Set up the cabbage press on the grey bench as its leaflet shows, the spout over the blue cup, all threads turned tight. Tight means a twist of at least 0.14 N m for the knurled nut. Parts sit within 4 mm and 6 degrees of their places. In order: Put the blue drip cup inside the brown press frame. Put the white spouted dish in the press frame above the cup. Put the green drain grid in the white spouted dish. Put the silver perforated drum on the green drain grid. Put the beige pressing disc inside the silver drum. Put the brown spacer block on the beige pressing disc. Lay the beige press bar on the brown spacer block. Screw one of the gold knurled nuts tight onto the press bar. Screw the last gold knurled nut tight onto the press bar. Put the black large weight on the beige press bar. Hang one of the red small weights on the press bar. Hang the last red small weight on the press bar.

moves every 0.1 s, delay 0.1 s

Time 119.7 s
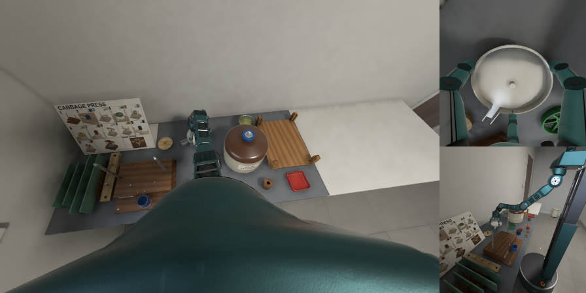C560 R463691385500600500555500417137t500422653i566538653m433539653e484625306

hold
hold
R500499500
hold
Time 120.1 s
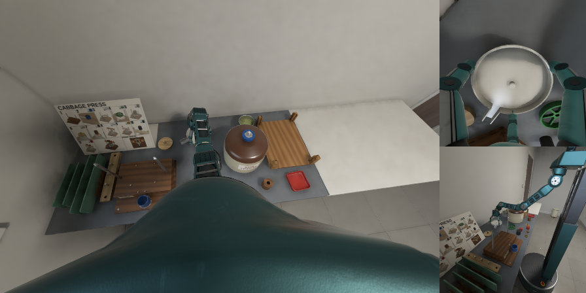C560 R463689385500600500555499417137t500422653i566538653m433539653e484625306

hold
R491494497500496501500
R482489494500492501500
R470484490500487500500
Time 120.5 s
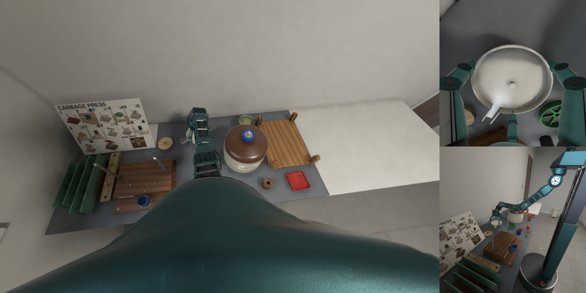C560 R460688384500600500558500419137t500422653i566538653m433539653e483625305

R462482487500484500500
R456480485500482500500
R455480485500482500500
R455480484500482500500
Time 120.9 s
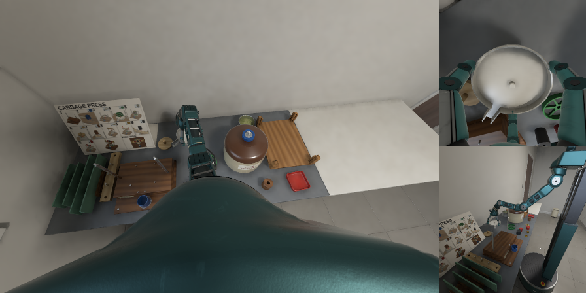C560 R447682380500600500573500431137t500422653i566538653m433539653e478625304

R456481482500481500500
R457484477500481500500
R459486473499481500500i485490502m518490503
R461488467499481500500
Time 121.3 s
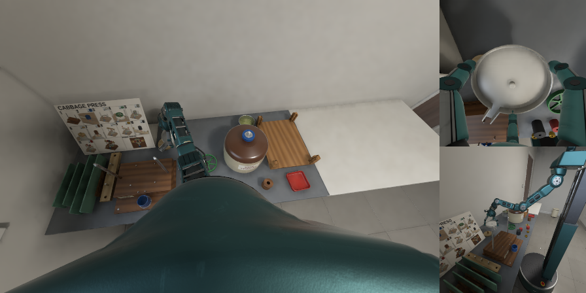C560 R427674371501600500590500456137t500422653i566538653m433539653e469623303

R464490462500482501500
R469495456500483501500
R473499453499484500500
R476501451499485500500i485490503m518491503
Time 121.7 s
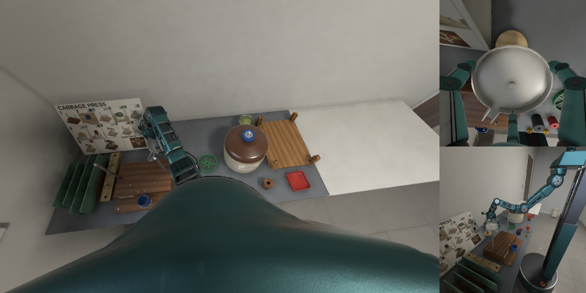C560 R412671355500600501598500481137t500422653i566538653m433539653e464627295

R480503450499487500500
R482505449499487500500t501511502i485490503m518491503
R483506449500487500500t501511502i485490503m518491503
R484507452500488500500t501511502i485490503m518491503
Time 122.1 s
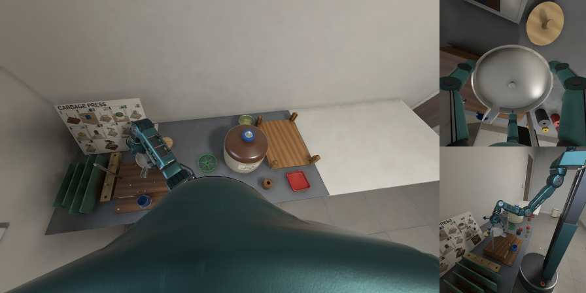C560 R404672334501600500600499500137t500422653i566538653m433539653e463633284

R486508456499490500500t501511502i485490503m518491503
R490509468499493500500t501511502i485490503m519491503
R494509481499495500500t501511502i485490503m519491503
R498506492t501511502i485490503m519491503
